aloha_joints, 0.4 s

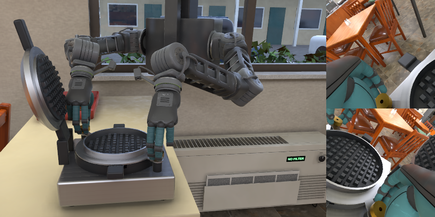R joints 86 13 -82 64 68 -61 26, 695 16 966, 0 -1 -100, 89 46 -1, 30, tips 15 24 125, 23 68 125, 5 69 125, -11 42 60. L joints 66 25 -42 67 27 -85 42, 740 272 969, 0 0 -100, -93 -36 0, 30, tips 15 -24 124, 24 -69 125, 7 -69 125, -10 -41 62. Torso joints 279. Base. Camera 1284 560 1261, -85 -43 -29, -46 89 2
[1.151, 0.440, -0.734, 1.170, 0.478, -1.480, 0.735, 0.31, 0.015, -0.024, 0.124, 0.024, -0.069, 0.125, 0.007, -0.069, 0.125, -0.010, -0.041, 0.062, 1.504, 0.233, -1.429, 1.118, 1.187, -1.071, 0.448, 0.31, 0.015, 0.024, 0.125, 0.023, 0.068, 0.125, 0.005, 0.069, 0.125, -0.011, 0.042, 0.060, 0.279, 0.000, 0.000, 0.000]

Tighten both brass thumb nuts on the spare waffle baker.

[1.225, 0.302, -0.768, 1.001, 0.257, -1.695, 1.160, 0.31, 0.015, -0.024, 0.124, 0.024, -0.069, 0.125, 0.007, -0.069, 0.125, -0.010, -0.040, 0.065, 1.491, 0.204, -1.368, 0.935, 1.581, -1.047, -0.318, 0.31, 0.015, 0.024, 0.125, 0.023, 0.069, 0.125, 0.006, 0.070, 0.125, -0.009, 0.041, 0.065, 0.278, 0.000, 0.000, 0.000]
